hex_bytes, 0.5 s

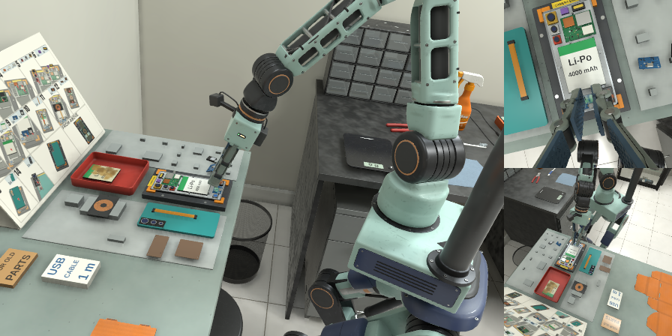R -19 566 816, -34 94 5, 12 -1 99, 13. Base. Camera 1444, 6 55 83, 99 -11 0

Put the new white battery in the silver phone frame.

79F7F780A80180B7FDE7A800800800
